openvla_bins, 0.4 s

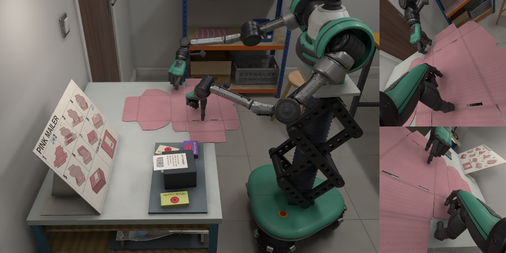R -55 -193 1805, -8 85 51, -27 48 -84, 29, tips 16 17 107, 16 78 108, 6 44 75, -10 40 66, -21 39 60. L 41 -66 1606, -1 81 59, 31 56 -77, 55, tips 15 2 124, 15 -92 126, 6 -44 75, -10 -40 66, -22 -39 60. Base. Camera 901, 0 -81 -58

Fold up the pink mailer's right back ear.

128 137 119 128 128 128 78 128 128 128 128 128 128 128 128 128 128 128 128 128 128 128 128 128 128 128 128 128 104 129 120 128 129 139 130 128 128 126 128 128 126 128 128 126 128 128 128
